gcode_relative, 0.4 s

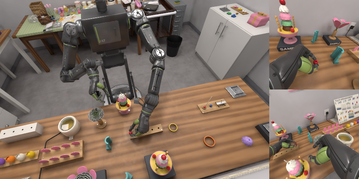R 489 -104 177, 48 51 -71, 73 -68 0, 18, tips 15 24 125, 15 71 126, 6 43 74, -10 40 66, -21 39 60. L 688 -3 64, 0 -71 -70, -100 1 0, 6, tips 15 -32 124, 16 -60 125, 6 -44 66, -10 -40 58, -21 -40 53. Base. Camera 973 -14 820, -61 11 -79, 25 97 -6

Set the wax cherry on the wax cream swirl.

T1 G91 G1 X-0.2 Y0.3 Z0.1 A0.0 B0.0 C0.0 S18.0
T2 G91 G1 X-48.5 Y15.3 Z61.7 A0.0 B0.1 C-11.4 S0.0
T2 M100 (thumb) 0.8 1.3 0.9
T2 M100 (middle) 0.1 -1.1 -1.4
T2 M100 (ring) -0.9 -0.7 -0.7
T2 M100 (little) -0.2 -1.0 -0.6
